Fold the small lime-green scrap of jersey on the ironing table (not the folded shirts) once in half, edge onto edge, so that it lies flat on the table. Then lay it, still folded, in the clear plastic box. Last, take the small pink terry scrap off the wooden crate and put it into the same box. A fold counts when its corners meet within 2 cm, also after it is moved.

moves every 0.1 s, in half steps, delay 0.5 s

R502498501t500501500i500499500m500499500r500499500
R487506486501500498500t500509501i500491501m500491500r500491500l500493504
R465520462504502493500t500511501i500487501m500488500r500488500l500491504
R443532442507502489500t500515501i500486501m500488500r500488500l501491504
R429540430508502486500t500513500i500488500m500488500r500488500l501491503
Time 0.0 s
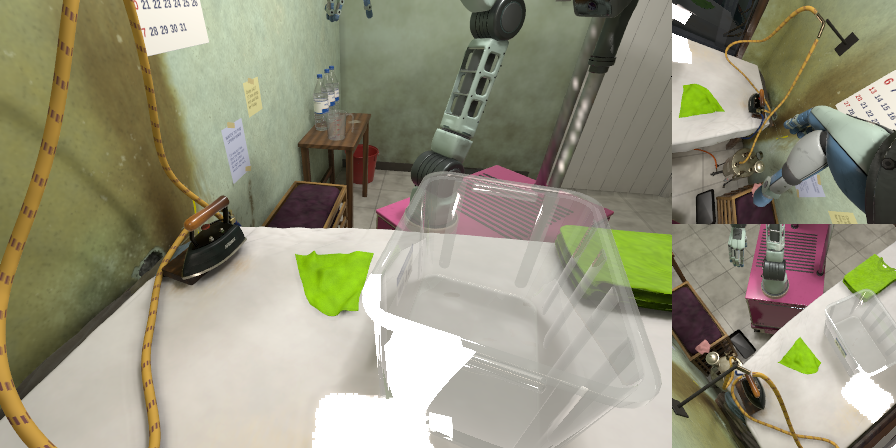C534 R511511487501600500414501448081t513490603i518589604m503590605r489590602l476588586e617518530

R423546422508504486500t500512500i500489500m500488500r500488500l500489502
R420550417508504486500t500512500i500490500m500488500r500488500l500486501
R425558414508504484500t500505500i500495500m500493500r500495500l500494500
R434566412510504484500t500503500i500495500m500495500r500495500l500496500
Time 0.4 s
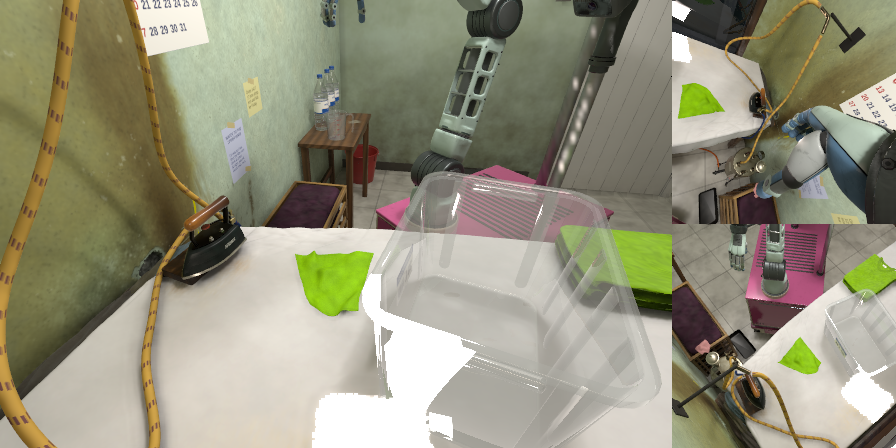C534 R505514482504600502414505449068t513499604i518578605m503580605r489580602l476580589e613517528

R446574414508506486500t500503500m500497500r500497500l500498500
R461580413507506487500i500496499m500499499r500497500
R478590418505506489500i500499500m500498500
R496598422504504493500t500504500i500498500m500498500
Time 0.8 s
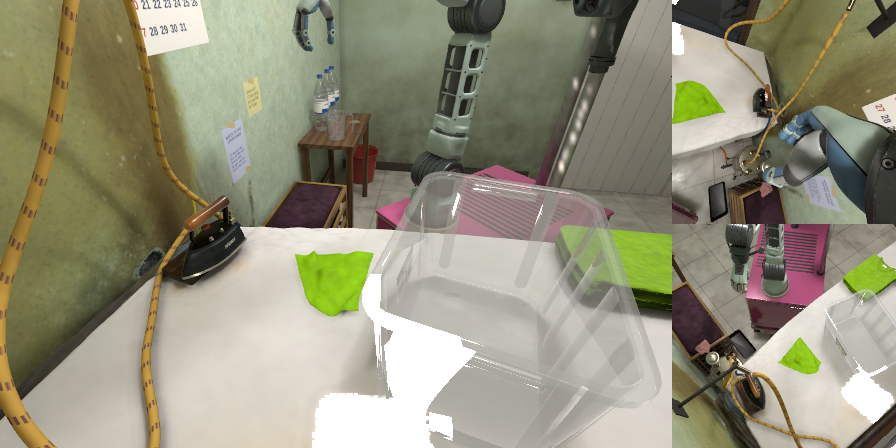C534 R489525465516598508414518452039t513513605i518565606m503566605r490566602l477566592e595512516

R514600431503506495500t500501500i500501500m500499500
R529602435503506497500
R546602444501506498500t500499500
R556602453
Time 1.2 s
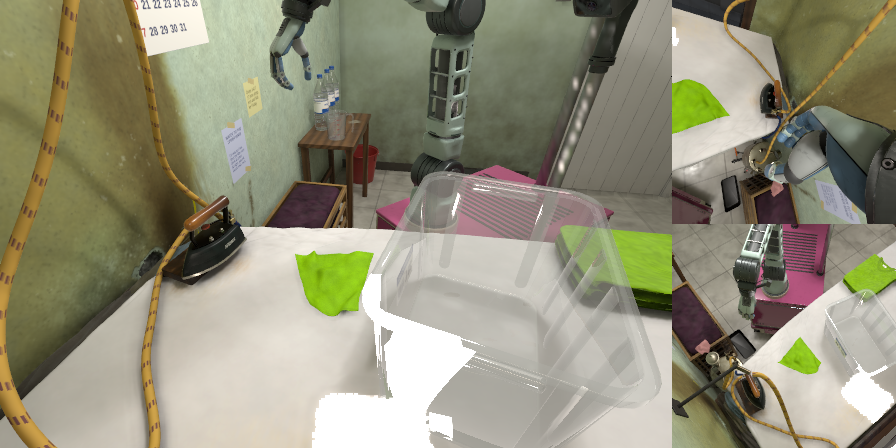C534 R478542446527595513415530457032t513516605i518561605m503563605r490563602l477564592e578511504

R560594462500504500500t500499500
R562586467499506502500
R557574472
R547560479
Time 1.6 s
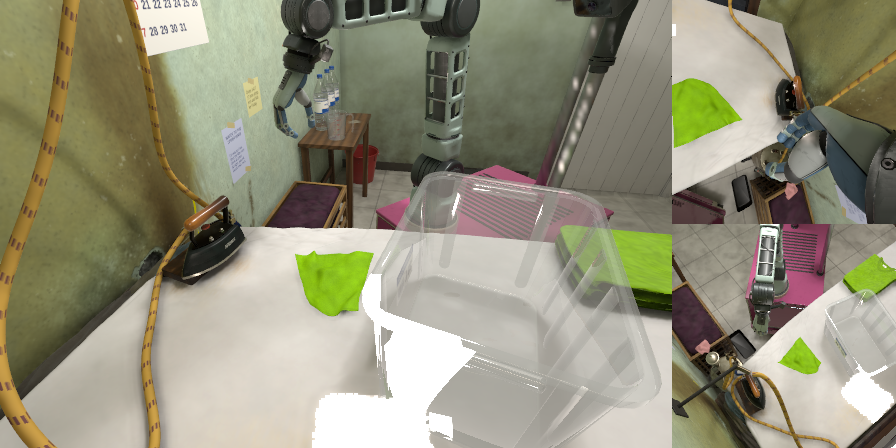C534 R482565431532594515415535461030t513518605i518561605m503561605r490562602l477564592e573511499

R533540486500502500500
R516516494
hold
hold
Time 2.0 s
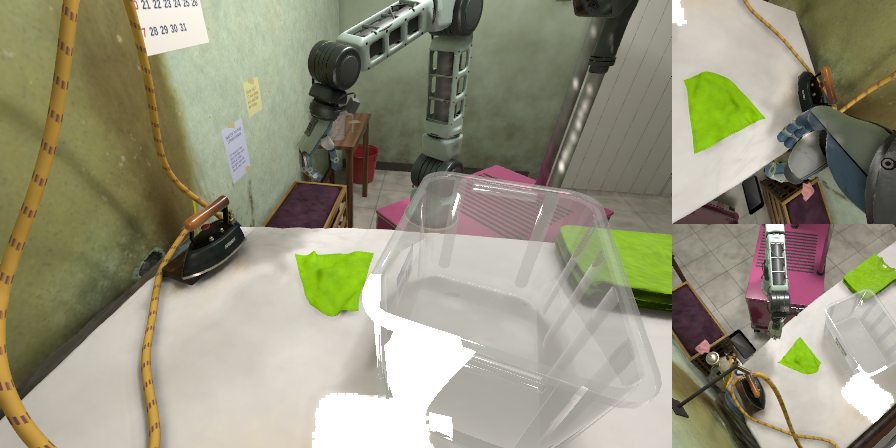C534 R495585423532594513413534465032t513517605i518561605m503561605r490562602l477564592e576511499

hold
hold
R501496502
hold
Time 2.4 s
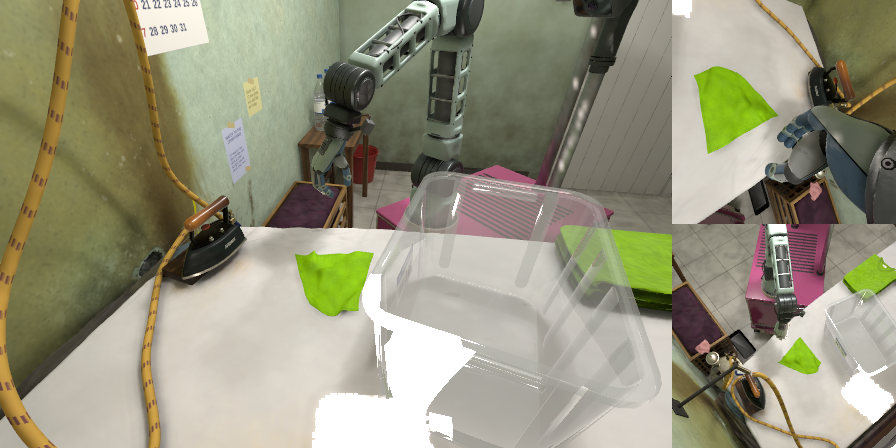C534 R500592420532594513413534465032t513517605i518561605m503561605r490562602l477564592e577511499

R502496501
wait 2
R504502499498500501500
R516518488494494507500
R527536474492488514500
R536550466489484520500
R539556463488482524500
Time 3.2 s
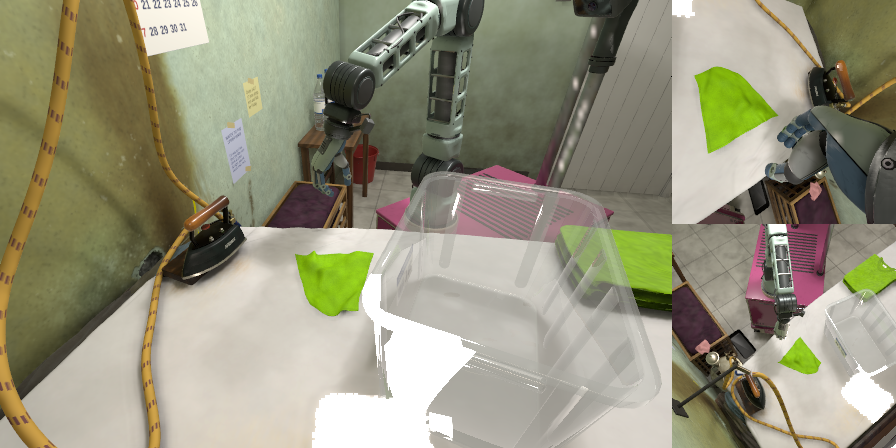C534 R500592420532594513413534465032t512517605i518561605m503561605r490562602l477564592e577511499

R539558461488480524500
R540560459488480524500
R536564464488484522500
R530566471490486516500
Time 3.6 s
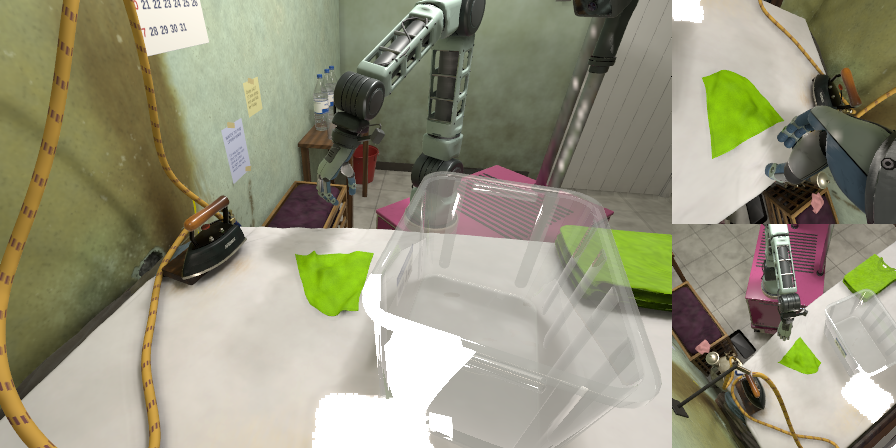C534 R503598416524596510413527459032t512517605i518561605m503561605r490562602l477564592e578511500

R522564479491490510500
R513556489494494507500
R505546495
R502534499
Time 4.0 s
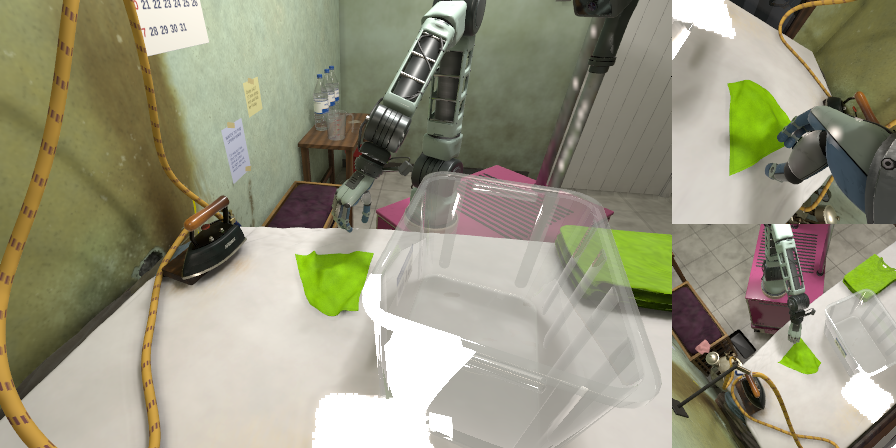C534 R511611408506600504417507445032t512517605i518561605m503561605r490562602l477564592e579511499

R502518501
hold
R499498502
hold
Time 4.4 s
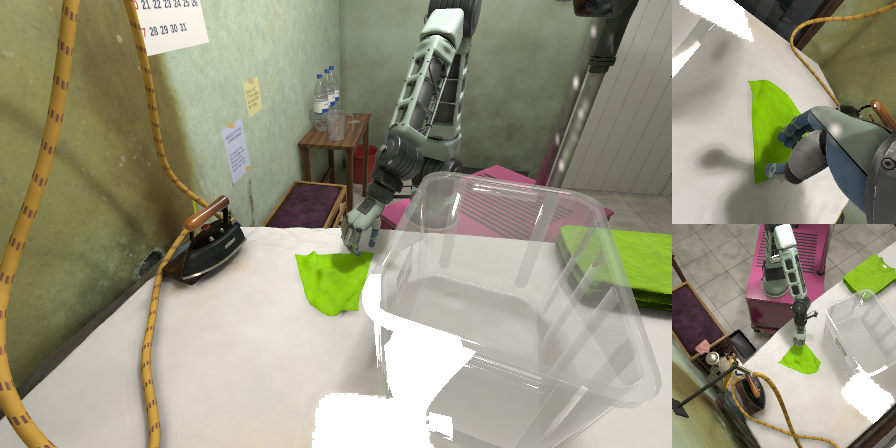C534 R515624404499600499420499439032t512517605i518561605m503561605r490562602l477564592e575511494

hold
hold
R502500501
R502502501
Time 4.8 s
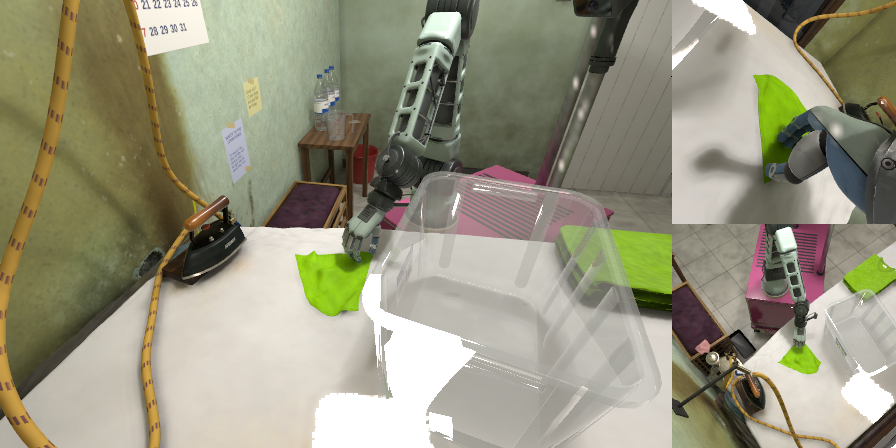C534 R515628403499600499420499440032t512517605i518561605m503561605r490562602l477564592e573512491

R502502501
R500504500
R500504500
R502504501
R502504501
R502504501
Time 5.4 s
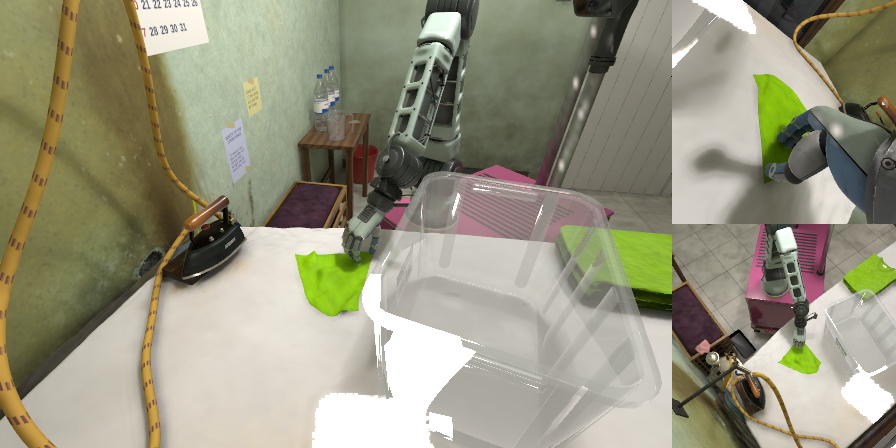C534 R515629403499600499420498440032t512517605i518561605m503561605r490562602l477564592e572512490

R502504501
hold
hold
hold
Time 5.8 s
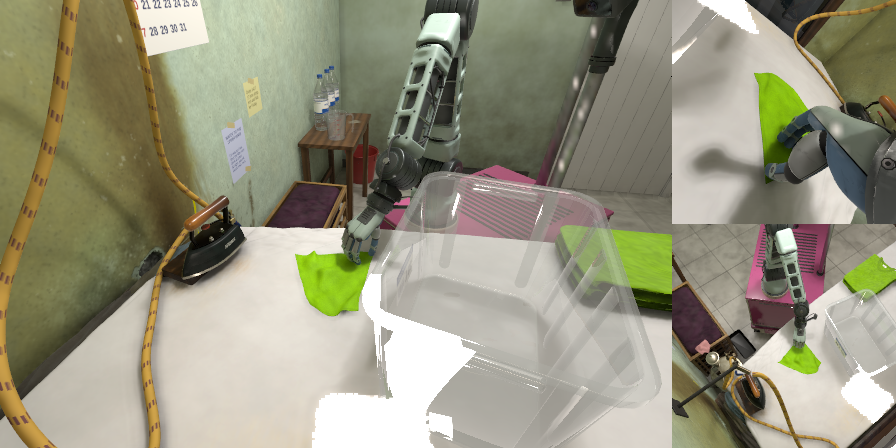C534 R515630403499600499420499440032t512517605i518561605m503561605r490562602l477564592e572512489

R500502500t500505500i500496500m500496500r500495500l500495500
R498502499
R496500499i500496500m500496500r500495500l500495500
R495500497t501501500i500496500m500496500r500494500l500495500
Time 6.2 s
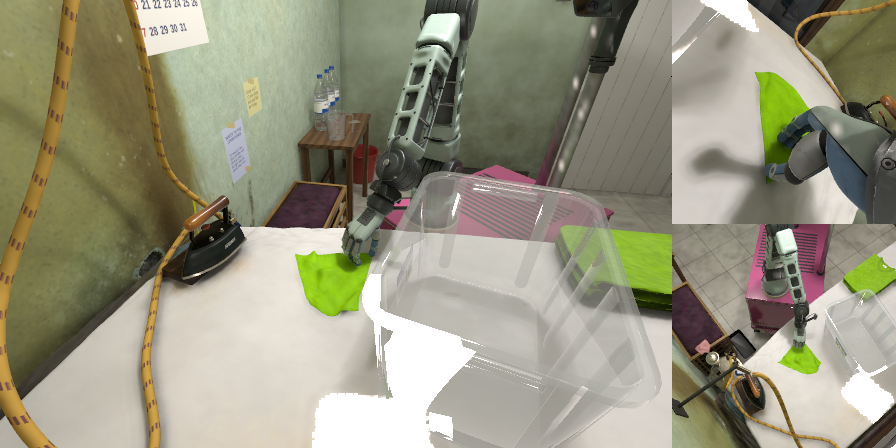C534 R515630403499600499420499440032t512517604i518561605m503561605r490562602l477564592e571512489

R495500497i500496500m500496500r500495500l500495500
R495500497i500496500m500496500r500494500l500495500
R495500497i500496500m500496500r500494500l500495500
R495500497i500496500m500496500r500494500l500495500
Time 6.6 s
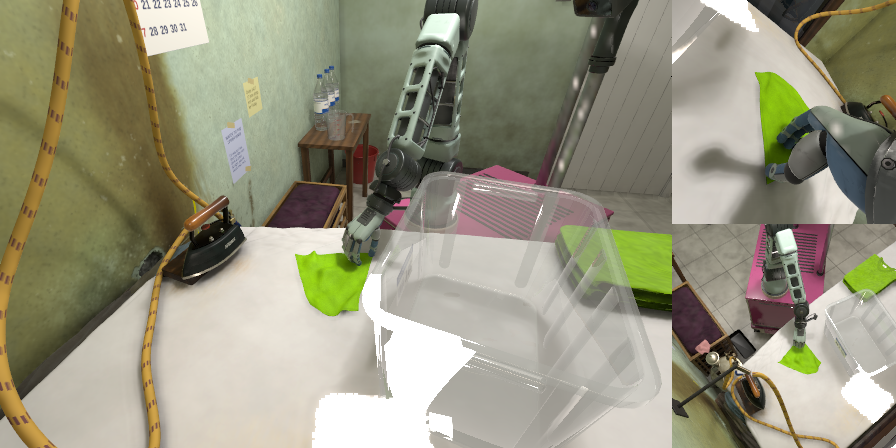C534 R515630403499600499420499440029t512517605i518559605m503559605r490559602l477560592e571512489

R495500497i500496500m500496500r500494500l500495500
R495500497i500496500m500496500r500494500l500495500
R495500497i500496500m500496500r500494500l500495500
R495500497i500495500m500496500r500494500l501495500
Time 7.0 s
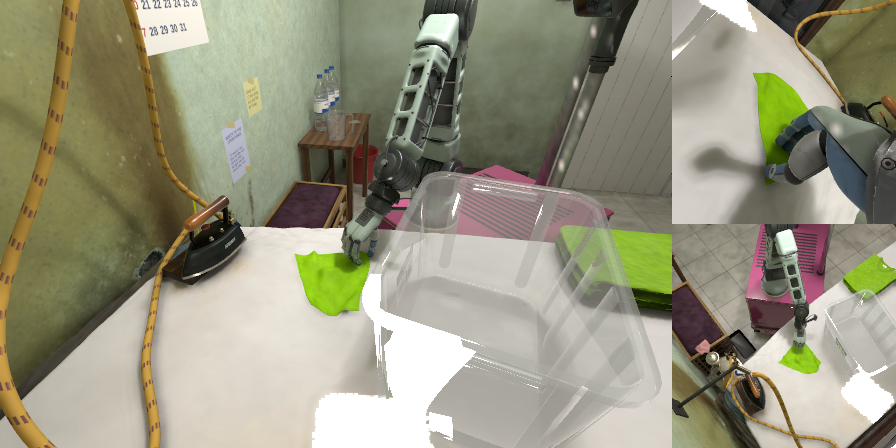C534 R513630402499600499420499440027t512515605i518554605m503554605r490553602l477554592e571512488

R497500497i500495500m500496500r500495499l501494500
R498500499i500495500m500496500l500494500
Ri500495499m500496500l500496500
R500502500i500495499m500495500r500499500
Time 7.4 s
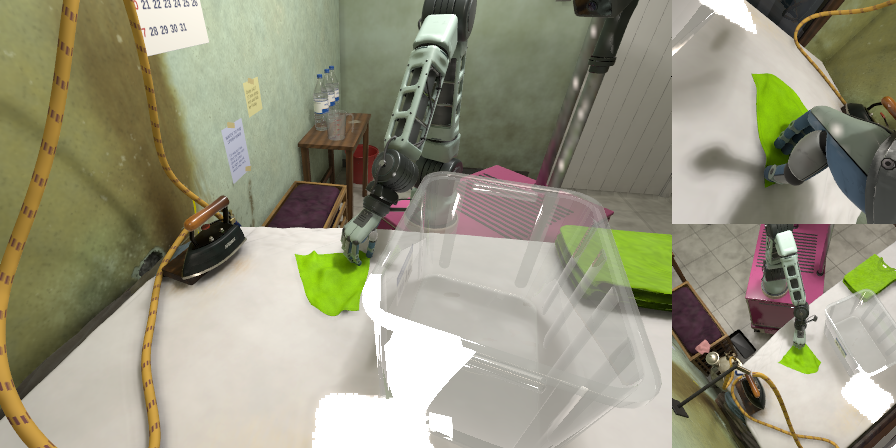C534 R512630402499600499420499440023t512514605i518549605m503549605r489545603l476548592e570513488

Ri500496499m500495500
Rt500509499i500499500m500499500
Rt501516498i500498499m500499499
Rt502522496i499495498m500498498
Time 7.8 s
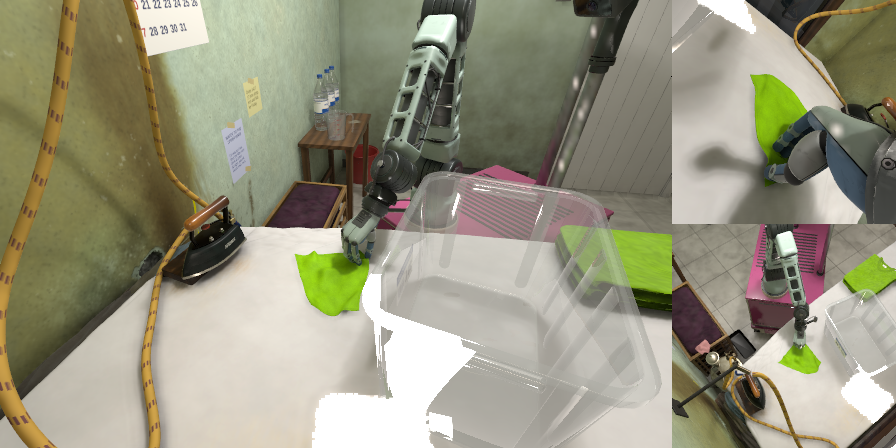C534 R512630401499600499420499440017t512515605i518544606m503545605r489539602l477542592e569513487

Rt502521495i499494497m500497498
R498498501
R494484498505500495500t502515496i499494497m500497499
R491470496509500490500
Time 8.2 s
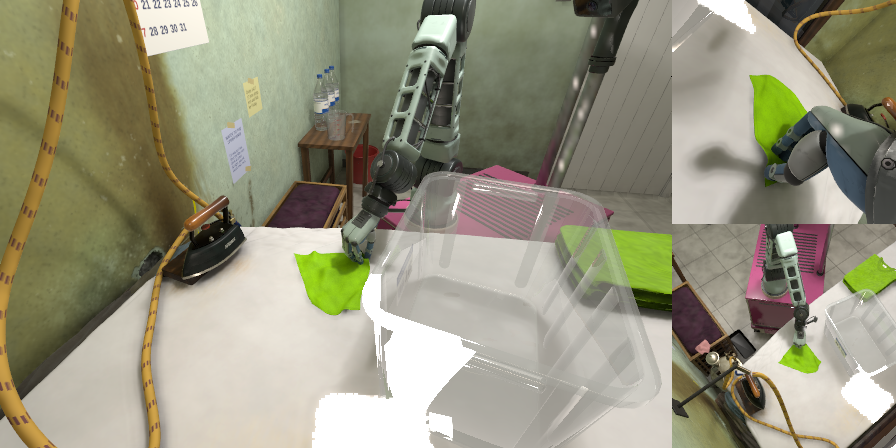C534 R512630401499600499420499440012t512515605i518539605m503540605r489538602l477540592e569513487

R492462492512500485500i500492497m501496499
R490462491513500483500
R488468489514500479500t502515495i500491496m501495498
R487476488516500479500t501516495i498491496
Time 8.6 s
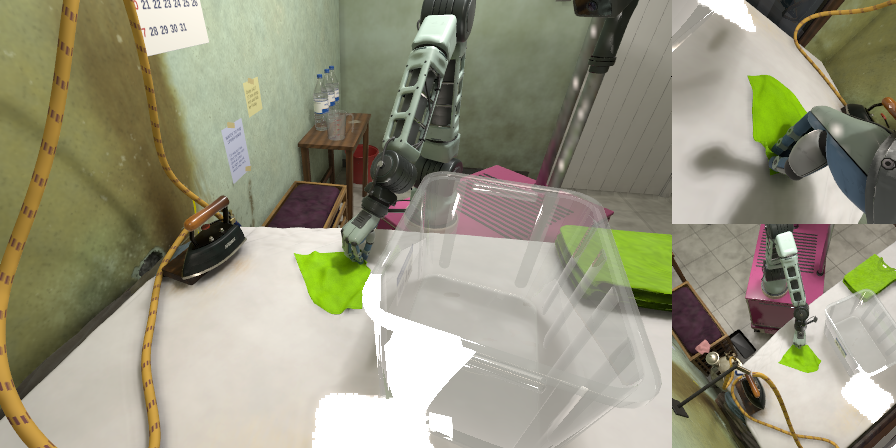C534 R511630401499600499420499440000t512526604i517539604m503539604r489538602l477540592e569513487

R490486491512500485500m500494498
hold
R502496501501500498500
Rt502517494
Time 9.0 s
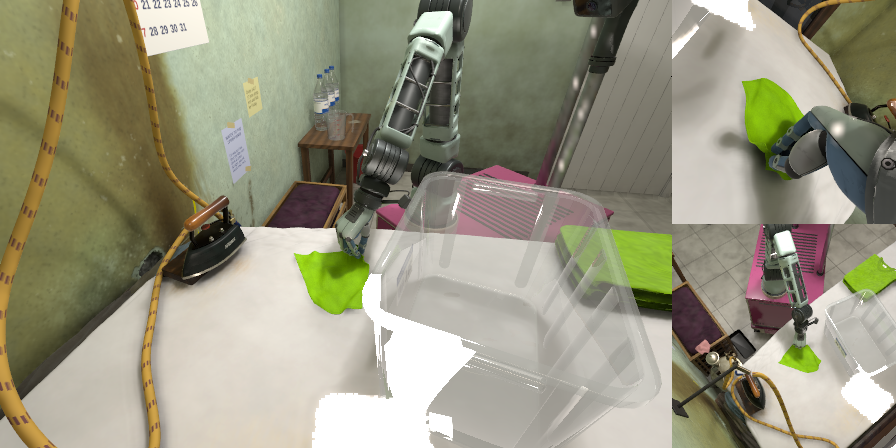C534 R509624400509599507421512440000t513527604i519539605m504539605r489538602l477540592e567513488

hold
R497498497503502497500
R486498492507508489500
R476500490510514486500
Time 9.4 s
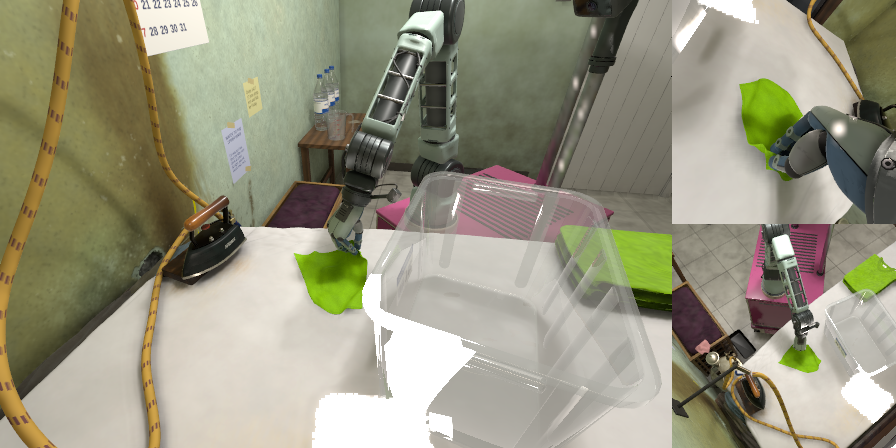C534 R507620398520597515423525442000t513527604i519539605m503538606r489538602l477540592e562514486

R472504489507518487500
R472506489504520491500e462514480
R473508491504522493500
R473508491503522495500
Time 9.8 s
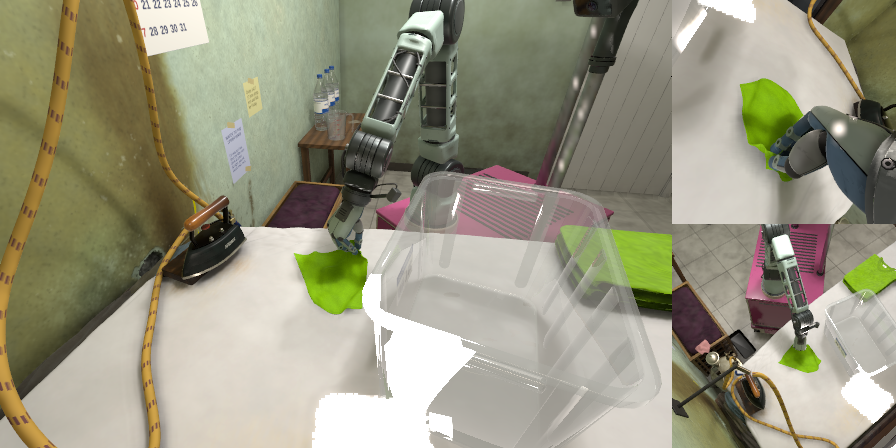C534 R507620398522596516423527443000t513527604i519539605m502538606r489538602l477540592e562514485

R477508494503522497500
R478506496501522498500
R482506497501520498500
R482504499501520498500
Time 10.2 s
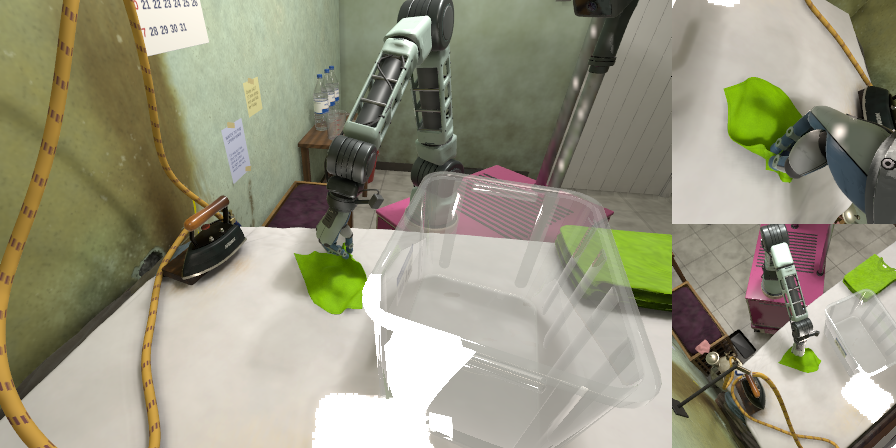C534 R502621395533593518419537454000t513527604i519539605m502538606r489538602l477540592e554517480

R485502500501520498500
R485502502501520498500
R487502503500518500500
R489500503500518500500
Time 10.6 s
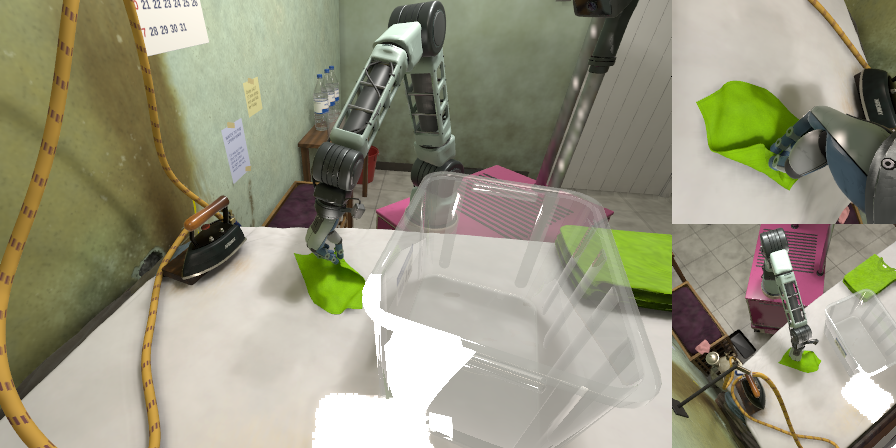C534 R496623394538591514414541469000t513527604i519539605m502538606r489538602l477540592e549519476

R490500506500518500500
R488500505500518500500
R490500506500518500500
R490500508500518500500
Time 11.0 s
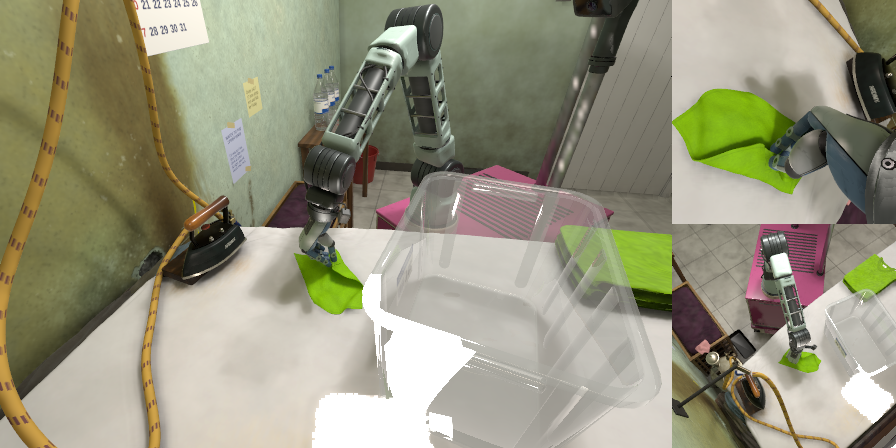C534 R492625393542591508411542483000t513527604i519539605m502538606r489538602l477540592e547521474

R490500508499518502500
R490500506499518502500
R492498506500518500500
R492498508500518500500
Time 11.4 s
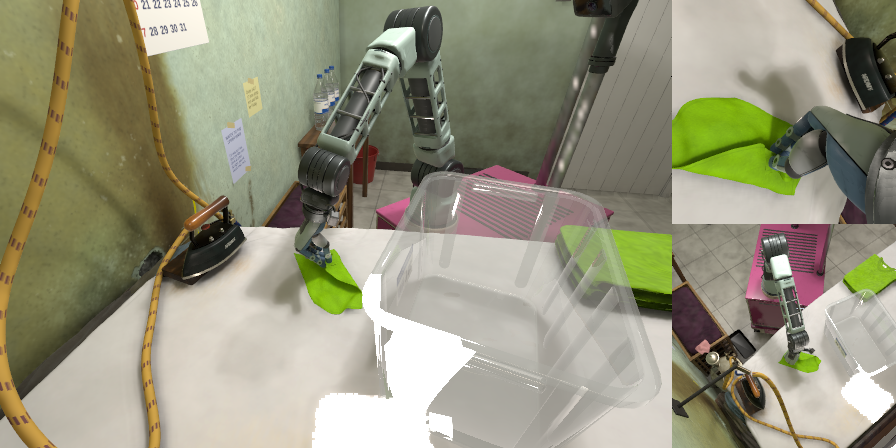C534 R490625394542591502410542495000t513527604i519539605m502538606r489538602l477540592e546521473

R494498509500518500500
R494498509500518500500
R494498509500518500500
R496498509500518500500
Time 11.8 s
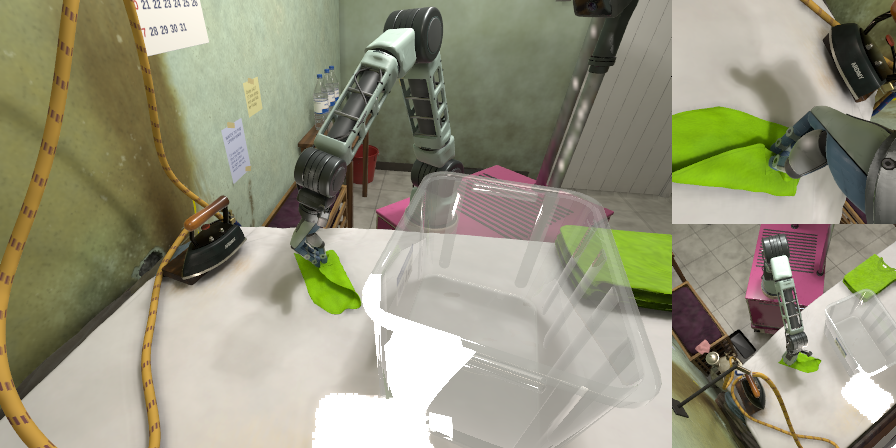C534 R487626395542591496409542507000t513527604i519539605m502538606r489538602l477540592e546522472

R496496509500518500500
R495496511500518500500
R495496511500518500500
R497498510500518500500
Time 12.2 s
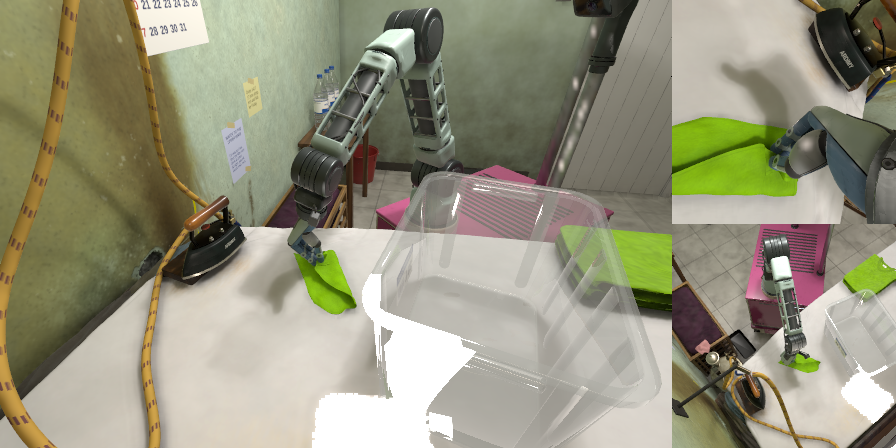C534 R485626397541591491411542520000t513527604i519539605m502538606r489538602l477540592e546522471

R497496510500518500500
R497496512500518500500
R495496511500518500500
R497496512500518500500
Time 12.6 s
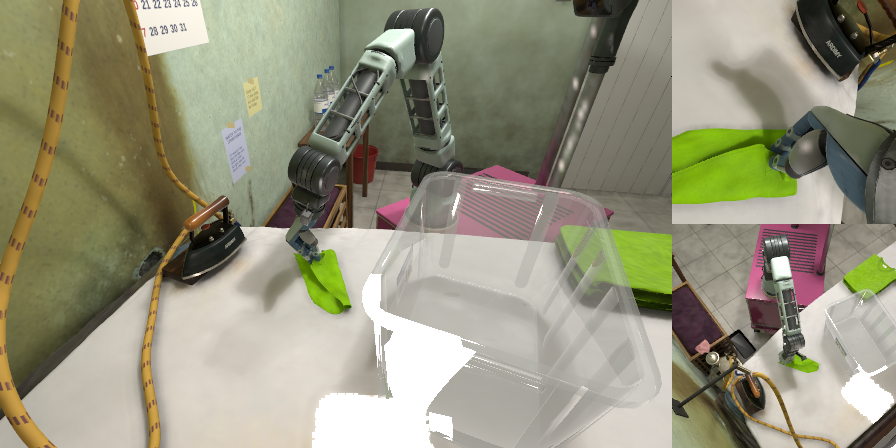C534 R484626398540591485415542532000t513527604i519539605m502538606r489538602l477540592e547522471

R497496510500516500500
R498498508500512500500
hold
hold
